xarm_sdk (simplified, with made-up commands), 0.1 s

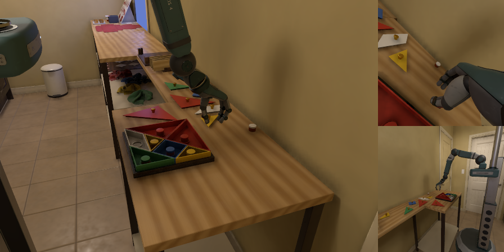R 625 31 98, -1 0 -100, 100 3 -1, 31, tips 15 24 124, 21 69 125, 4 70 125. Base. Camera 266 -731 532, 29 83 -48, 94 -34 -1
arm.set_servo_cartesian([624.5, 31.0, 98.1, -179.6, 0.0, 91.6])
arm.set_gripper_position(271)
arm.move_thumb(15.1, 23.9, 124.1)
arm.move_index(20.7, 69.2, 125.4)
arm.move_middle(4.2, 69.8, 125.3)
base.move(0.0, 0.0, 0.0)

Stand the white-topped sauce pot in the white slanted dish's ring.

arm.set_servo_cartesian([683.9, 44.9, 106.0, -180.1, 0.2, 92.6])
arm.set_gripper_position(274)
arm.move_thumb(14.8, 23.3, 125.0)
arm.move_index(20.7, 69.4, 125.5)
arm.move_middle(4.1, 70.3, 125.6)
base.move(-0.1, 0.0, 0.0)
